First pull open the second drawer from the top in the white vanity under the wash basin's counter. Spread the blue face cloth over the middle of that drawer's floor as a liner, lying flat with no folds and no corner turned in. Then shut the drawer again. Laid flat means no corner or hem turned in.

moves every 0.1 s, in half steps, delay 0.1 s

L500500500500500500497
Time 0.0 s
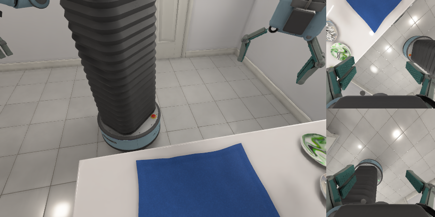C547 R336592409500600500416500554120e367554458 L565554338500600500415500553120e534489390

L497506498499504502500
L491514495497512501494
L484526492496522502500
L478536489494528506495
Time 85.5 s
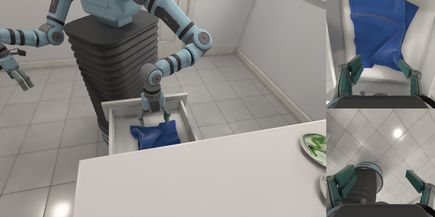C547 R336633409500600500416500554120e367595457 L496642366505600491403502476092e537576411

L484490504504524505500
L492496502502512504500
L496500500502504501503
hold
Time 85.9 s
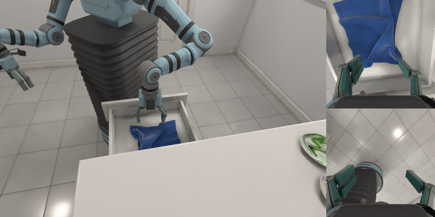C547 R336633409500600500416500554120e367595457 L493640367501600493400500492092e537575410

hold
L502498501500500500495
hold
hold
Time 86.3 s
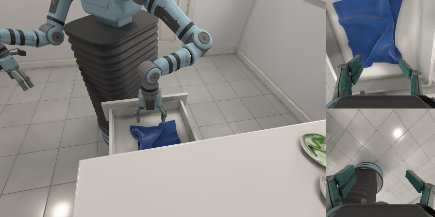C547 R336633409500600500416500554120e367595457 L493640367501600494400500492090e537576410

hold
L502508501497506501496
L504516500496516500486
L509526501494528499500
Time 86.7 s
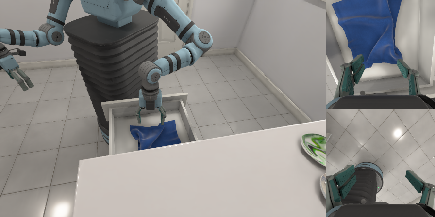C547 R336633409500600500416500554120e367595457 L493641367500600493400500495083e537575411

L512536500491540499485
L516546500489548498500
L516552500488550500489
L513552501489540498500
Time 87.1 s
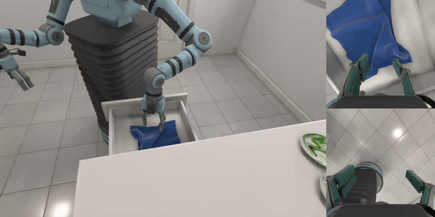C547 R336633409500600500416500554120e367595457 L496650367498599487403501525061e538577415

L511548502491528499500
L504544500496516500500
L502542501
L500538500
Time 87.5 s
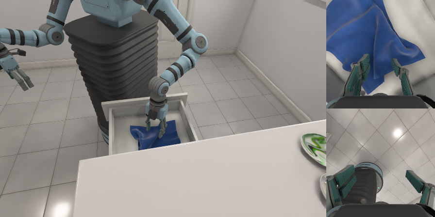C547 R336633409500600500416500554120e367595457 L498660367495598483409503542057e536583421

L500530500
L499522502
L500514500
hold
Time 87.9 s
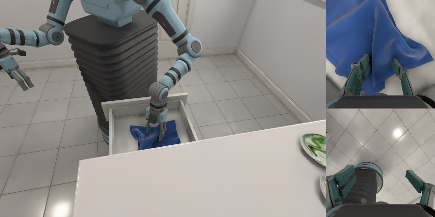C547 R336633409500600500416500554120e367595457 L498666367495598483409503542057e532589423

hold
hold
hold
L495508497500488500513
L491510495501476503527
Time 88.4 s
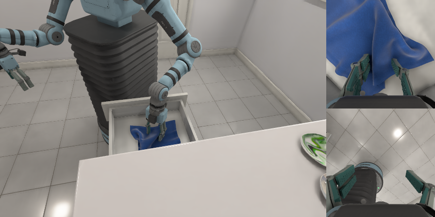C547 R336633409500600500416500554120e367595457 L498666367495598483409503542057e532589424

L488512493501474503500
L486516492501476503539
L486518492501480503500
L486520492500482504540
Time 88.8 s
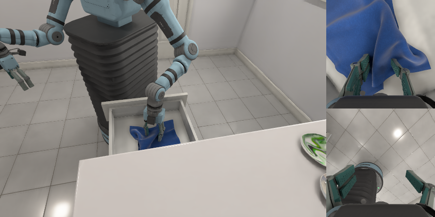C547 R336633410500600500416500554120e367595457 L496666366499598483404503527062e528592423

L488518493498484503530
L490514494499488502522
L489510496499490502500
L489510496499492502500
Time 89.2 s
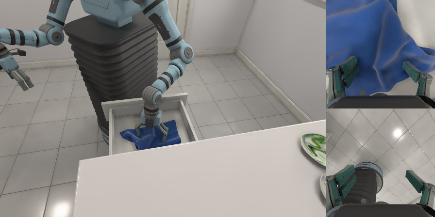C547 R336633409500600500416500554120e367595457 L493670364499598483401502516117e523596424

hold
L498504499500498500500
hold
hold
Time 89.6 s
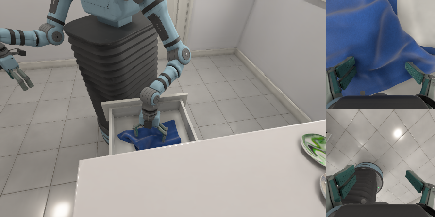C547 R336633409500600500416500554120e367595457 L492670364500598482401502513119e521597423

L500498500
R500500500 L500488500
L498472499
L499458497499500502496
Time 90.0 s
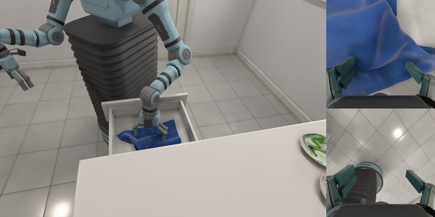C547 R336633409500600500416500554120e367595457 L492668364499598482401502512119e522597423

L496448491497500501500
L489440484497498501486
L480436472495498501500
L473438463492498502484
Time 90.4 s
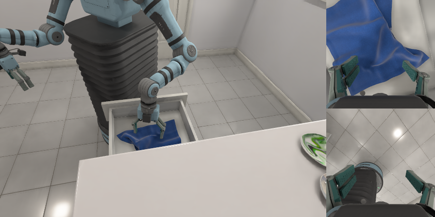C547 R336633409500600500416500554120e367595458 L490657361499598480401501511104e527592420

L467438454491498504500
L466442452491498504486
L467446454489498503500
L471454462490498501496
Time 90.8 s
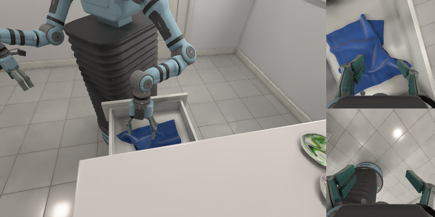C547 R336633409500600500416500554120e367595458 L483644352498596474400500510083e525591413

L480466472493498500500
L487478483
L493490491497500501500
hold
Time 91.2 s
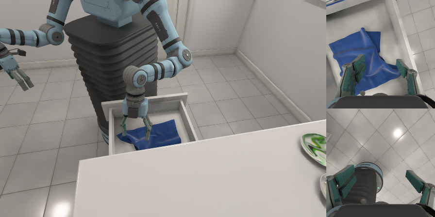C547 R336633409500600500416500554120e367595458 L479638347498595470400500509080e520592409

L500500500499500502500
hold
hold
L501506491496498500493
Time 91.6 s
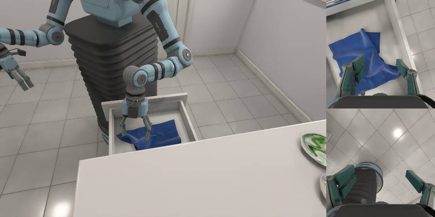C547 R336633409500600500416500554120e367595458 L479638347497595469400500509080e521592409

L501514479491496499474
L502524462487494499500
L501534447481490500468
L502544431474488501500
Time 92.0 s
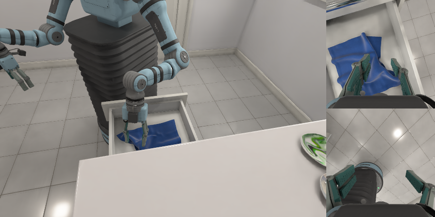C547 R336633409500600500416500554120e367595458 L480642341498593463400500506052e518594410

L502550422469486500463
L502550422469486498500
L502548434470488499484
L501546452477490500500
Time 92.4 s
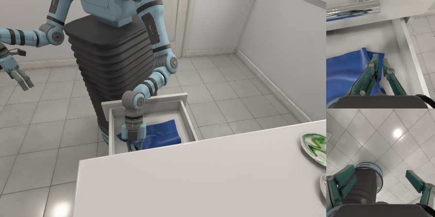C547 R336633409500600500416500554120e367595458 L480653325503584447400501496007e507599409

L501544468484494500500
L500540484491496499500
L498532496
L499524502
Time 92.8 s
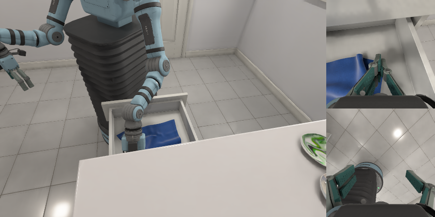C547 R336633409500600500416500554120e367595458 L481662318505579440400500492000e499602408

L499516502498500499500
hold
hold
hold
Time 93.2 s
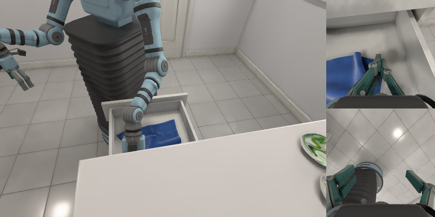C547 R336633409500600500416500554120e367595458 L480665319505579439400500491000e497602408

L495504492497502501500
L491504483496506500500
L485502475493510500500
L480502467491514499500
L478502463488514500500
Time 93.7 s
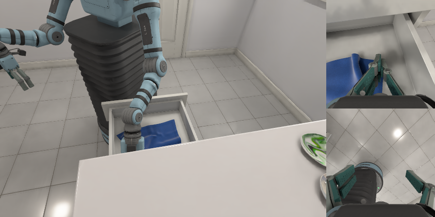C547 R336633410500600500416500554120e367595458 L479665316503577436400500495000e495602406

L478502463490514501500
L478502463490514501500
L478504466490514501500
L482504471490512501500
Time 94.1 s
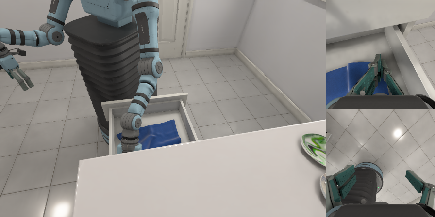C547 R336633410500600500416500554120e367595458 L474664308496572430400500506000e490599401

L489504479495508501500
L493504489
L498504496500502500500
hold
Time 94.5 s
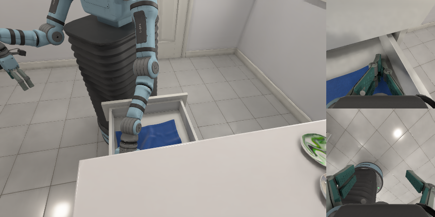C547 R336633410500600500416500554120e367595458 L471664303491568427401500512000e487597397

hold
L501496503
L500486507
L501472514
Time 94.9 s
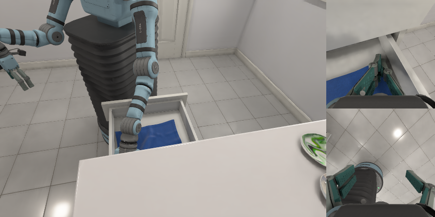C547 R336633409500600500416500554120e367595458 L471664304491568427401500512000e488597398

L505460524500500500514
L509450540500500500509
L512446554500500500519
L518448567502500501500
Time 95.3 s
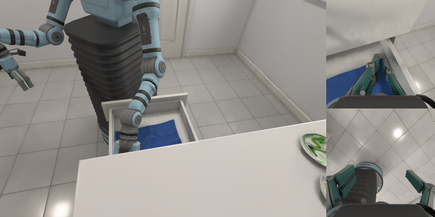C547 R336633409500600500416500554120e367595457 L472656309491569428401500512008e496601405

L522454572506500501526
L526460574516498500500
L527466572523496500515
L527472572531494500500
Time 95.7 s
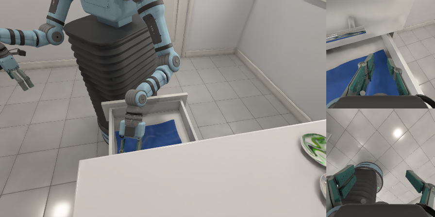C547 R336633409500600500416500554120e367595457 L476646324492572431401500511034e512600415

L527476572536494498522
L527476572537494496500
L526476574539492497523
L526474574540492499500
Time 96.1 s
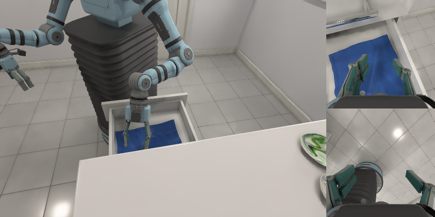C547 R336633409500600500416500554120e367595457 L482640339496586448400499506064e524592414

L527474572540494499523
L529474573539494497500
L529474573539492497518
L526476566536492498500
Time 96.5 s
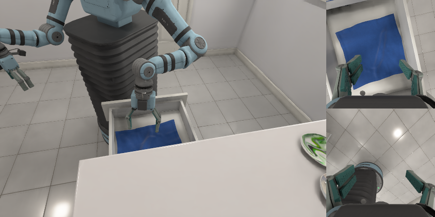C547 R336633409500600500416500554120e367595458 L487634355499596472400499500095e534578409

L522478557533494499508
L516484540524498498500
L510488527516498500500
L505494515509498501500
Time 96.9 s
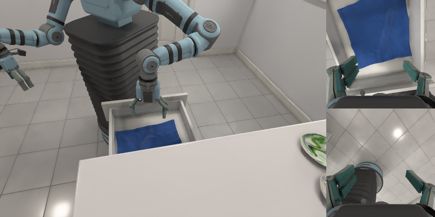C547 R336633409500600500416500554120e367595458 L491630366500600492400500495110e540563404

hold
hold
hold
L508504495498498499495
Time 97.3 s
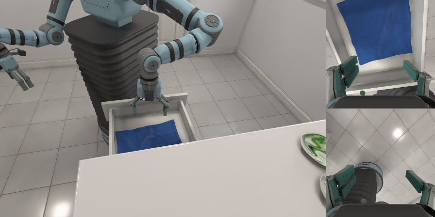C547 R336633409500600500416500554120e367595458 L492629368500600496400500495110e541560403

L514508488495496497483
L523514477487492495500
L533522468481488493475
L543528458475484492500
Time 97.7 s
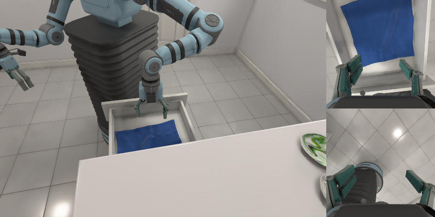C547 R336633409500600500416500554120e367595458 L495631365502600492400502491093e542559403

L549532453470482492475
L551532449468482490500
L553534450468480490475
L551532449468480490500
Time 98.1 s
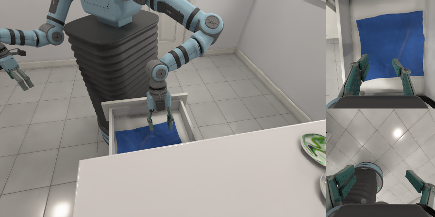C547 R336633409500600500416500554120e367595458 L505638356510596474402504479061e542562407

L551532449468480490475
L553534450467480489500
L552532452467482489478
L551534449468484490500
